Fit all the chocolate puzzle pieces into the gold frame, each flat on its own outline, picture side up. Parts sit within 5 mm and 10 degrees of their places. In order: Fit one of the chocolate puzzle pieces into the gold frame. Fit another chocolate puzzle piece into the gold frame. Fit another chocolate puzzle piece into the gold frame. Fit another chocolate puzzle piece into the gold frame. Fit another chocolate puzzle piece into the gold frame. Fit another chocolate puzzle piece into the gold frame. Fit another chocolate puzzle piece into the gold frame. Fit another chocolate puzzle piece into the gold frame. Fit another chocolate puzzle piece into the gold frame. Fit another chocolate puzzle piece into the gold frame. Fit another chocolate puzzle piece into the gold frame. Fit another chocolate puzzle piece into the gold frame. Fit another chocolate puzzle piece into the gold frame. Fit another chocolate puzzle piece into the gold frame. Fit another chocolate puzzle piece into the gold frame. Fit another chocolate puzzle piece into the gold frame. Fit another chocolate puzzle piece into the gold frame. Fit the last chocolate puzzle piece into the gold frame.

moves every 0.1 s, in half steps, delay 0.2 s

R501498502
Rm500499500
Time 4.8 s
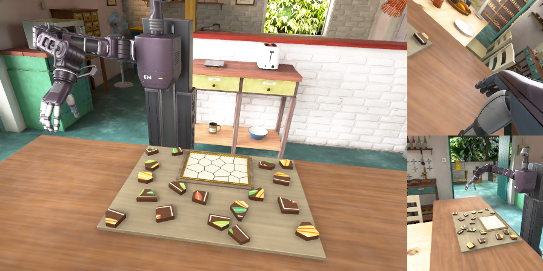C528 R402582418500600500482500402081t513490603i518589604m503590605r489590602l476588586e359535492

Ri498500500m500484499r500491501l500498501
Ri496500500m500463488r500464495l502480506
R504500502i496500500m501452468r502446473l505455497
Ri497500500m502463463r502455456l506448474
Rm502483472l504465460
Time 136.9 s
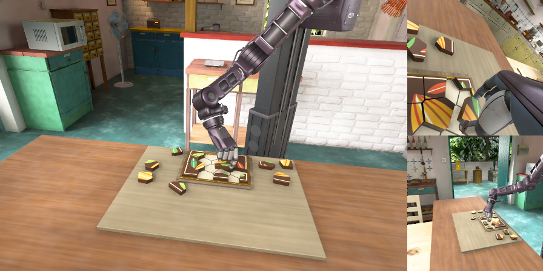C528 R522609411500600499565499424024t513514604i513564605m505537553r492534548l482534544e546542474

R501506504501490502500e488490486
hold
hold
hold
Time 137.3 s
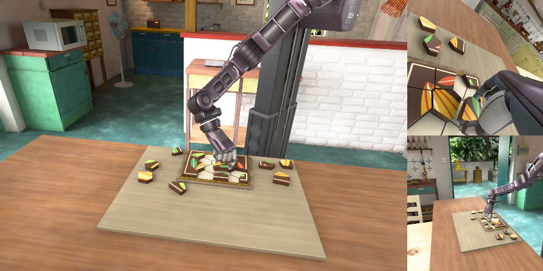C528 R522611412500600500574500432024t513514604i513564605m505537553r492534548l482534544e542538471

hold
hold
R504500499
hold
R504498499
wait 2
Rt502512498m500501499r500501499l500501499
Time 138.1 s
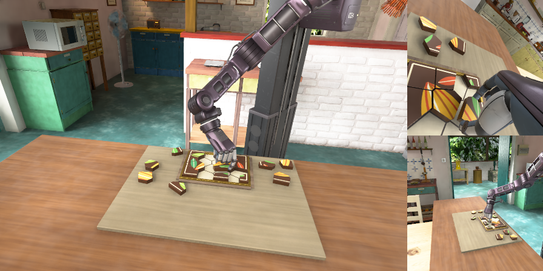C528 R522611412500600500574500432024t513514604i513564605m505537553r492534548l482534544e542538471

R503500500
R503504500
R503508500
R504512499
R504512499
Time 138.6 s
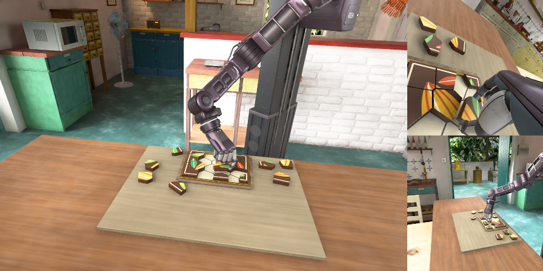C528 R522611412500600500574500432024t514514604i513564605m505538552r492535547l482535543e542538470

R504514499
R504512499
R507508499
R507504499
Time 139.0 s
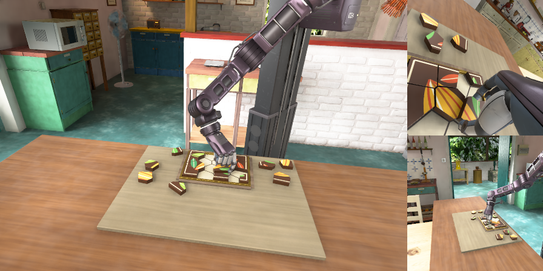C528 R522614412500600500574500432024t514514604i513564605m505538552r492535547l482535543e542538468

R506502501
Rt500506499i501494499
R503500500t501500500i500499500
Rt500498500i500502500
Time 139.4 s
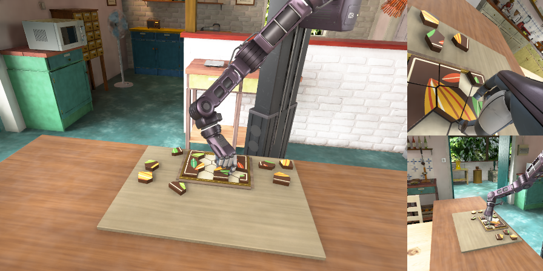C528 R522615412500600500574500432024t514514604i513564605m505538552r492535547l482535543e543539467

Rt500496500i500504500
hold
hold
Rm500499504r500499503l500500502
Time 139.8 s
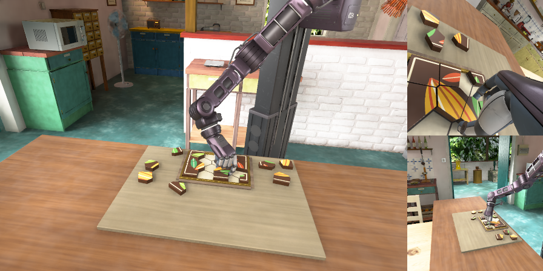C528 R522615412500600500574500432028t514512604i513566605m505538552r492535547l482535543e543539467

Rt499500500i500501500m500499505l500499503
Rm500498507r500499506l500498505
Rm500499506l500499503
Rl500500503
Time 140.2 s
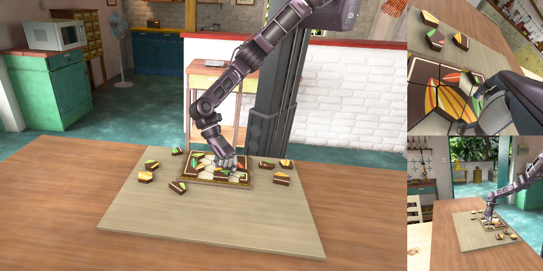C528 R522616412500600500574500432030t513510604i513568605m505537556r492534550l482534545e543539467

Rm500500503r500500502l501500501
Rr500500502l501500502
hold
R503492500
R503484500l500500501
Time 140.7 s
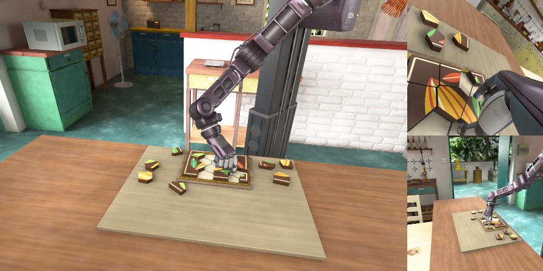C528 R522616412500600500574500432030t513510604i513568605m505536562r492534555l482533549e543539467

R503470500
R503458500e485486528
R503450500e477478532
R504452502e477478529
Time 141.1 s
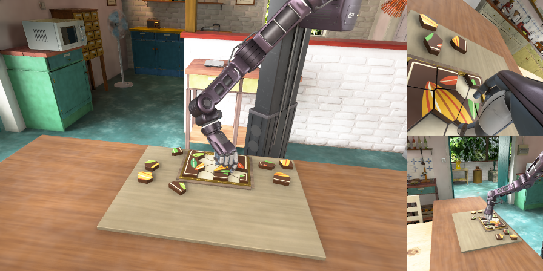C528 R522612412500600500574500432030t513510604i513569605m505536562r492534555l482533550e542538470

R503462500
R503476500
R503488500
hold
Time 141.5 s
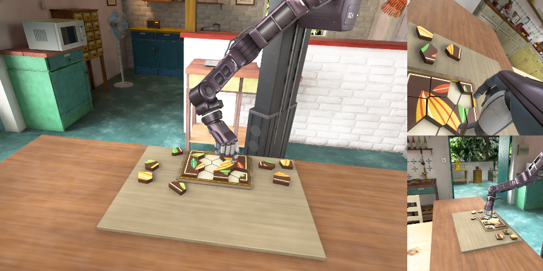C528 R522603412500600500574500432030t513510604i513569605m505536562r492534555l482533550e539535476

hold
hold
B497497495
B490490481
B480482462
